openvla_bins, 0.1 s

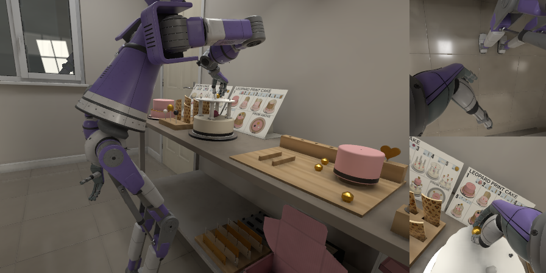R 73 -233 1235, -11 92 39, 80 -15 58, 16, tips 15 31 123, 23 62 125, 6 63 124, -10 43 56. L -570 266 1075, -24 59 -77, -20 -81 -56, 96, tips 15 12 123, 21 -106 124, 4 -106 125, -13 -107 122. Base. Camera 1079, 6 -97 -24

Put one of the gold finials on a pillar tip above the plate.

129 128 129 126 171 139 2 128 128 128 128 128 128 128 128 128 128 128 128 128 128 128 128 128 128 255 128 128 128 128 128 128 128 128 128 128 128 128 128 128 128
